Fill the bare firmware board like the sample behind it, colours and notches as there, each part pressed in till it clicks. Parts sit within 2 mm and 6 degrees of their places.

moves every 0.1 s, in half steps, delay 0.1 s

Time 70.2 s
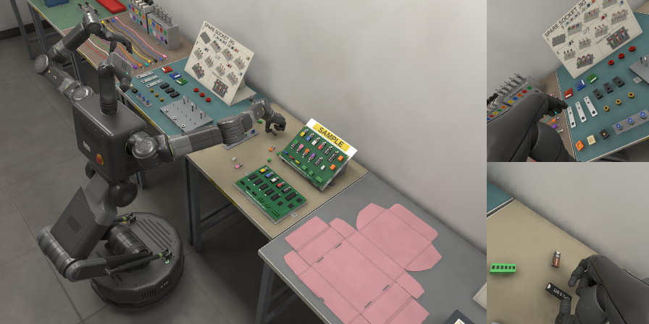C545 R554830639500600500586500551011t518528606i517566608m506543574r490540566l478539560e501760557 L363776711500600500429500429096t515512623i521394624m504394625r487393622l472396602e286775676

hold
R499498496
R501498494
hold
hold
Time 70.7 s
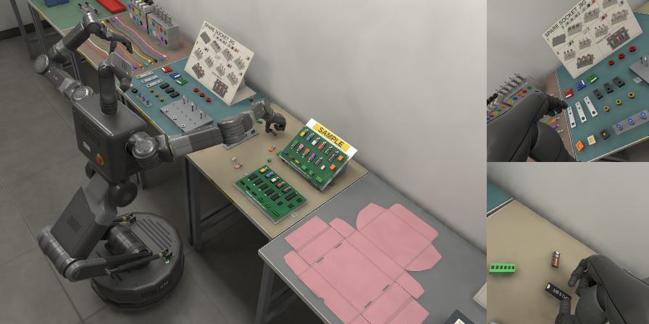C545 R554830639500600500586500551011t518528606i517566608m506543574r490540566l478539560e501760557 L363776711500600500429500429096t515512623i521394624m504394625r487393622l472396602e286775676

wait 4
R500496497
R500482497
R499470496
R502480490
R505498483500498500500
R504506486
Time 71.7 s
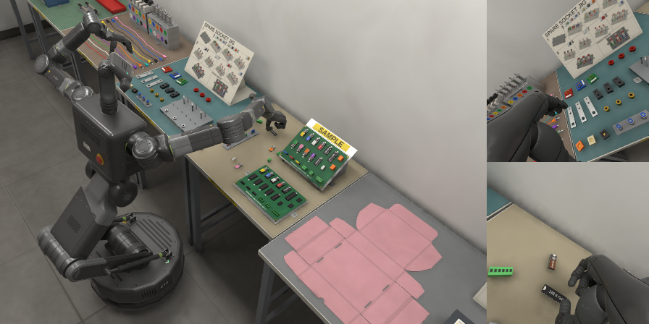C545 R554827639500600500586500551011t518528606i517566608m506543574r490540566l478539560e501759556 L363776711500600500429500429096t515512623i521394624m504394625r487393622l472396602e286775676

hold
hold
R499498498
hold
hold
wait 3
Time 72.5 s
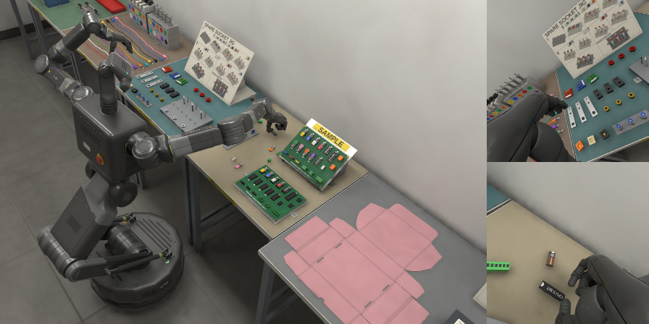C545 R555828637500600500586500551011t518528606i517566608m506543574r490540566l478539560e501759555 L363776711500600500429500429096t515512623i521394624m504394625r487393622l472396602e286775676

R496510508
R491520515
R492518512
hold
hold
hold
